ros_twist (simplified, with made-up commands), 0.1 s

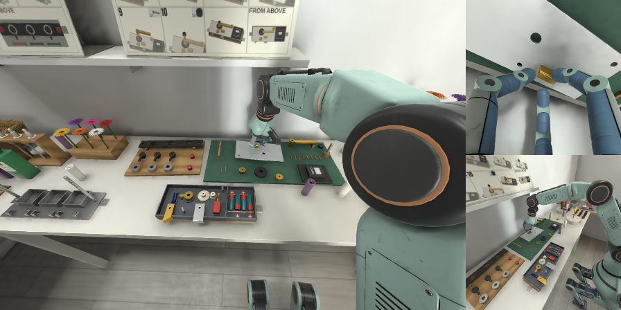R 599 137 50, 24 6 -97, 3 100 6, 25, tips 0 -20 147, 18 10 147, -18 10 147. Base. Head 3 45. Camera 103 214 468, 70 3 -71, 5 -100 0

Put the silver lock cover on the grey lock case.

twist: {linear: {x: 0.001, y: 0.005, z: -0.026}, angular: {x: 0.00, y: 0.16, z: -0.07}}
gripper: {position: 0.025}
thumb: {thumb_x: 0.000, thumb_y: 0.000, thumb_z: 0.000}
index: {index_x: 0.000, index_y: 0.000, index_z: 0.000}
middle: {middle_x: 0.000, middle_y: 0.000, middle_z: 0.000}
cmd_vel: {linear: {x: 0.000, y: 0.000}, angular: {z: 0.00}}
head: {pan: 0.00, tilt: 0.00}
